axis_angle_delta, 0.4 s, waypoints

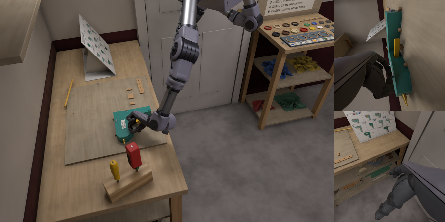R 222 -64 1049, -37 43 -82, 92 6 -39, 96, tips 15 -12 123, 26 105 124, 5 106 125, -16 106 122, -40 102 103. L 80 677 923, 53 67 -52, -83 54 -15, 0, tips 15 -35 108, 21 -53 110, 5 -43 68, -12 -41 61, -27 -38 55. Base. Camera -633 1236 1846, 47 -56 -68, -79 -61 -4

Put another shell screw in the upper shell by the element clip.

left position: 0.0 0.0 -0.3; thumb: 0.1 -0.3 -0.1; index: 0.0 0.3 -0.2; middle: 0.0 0.0 0.0; ring: 0.0 0.0 0.0; little: 0.0 0.0 0.0
base: 0.0 0.0 0.0
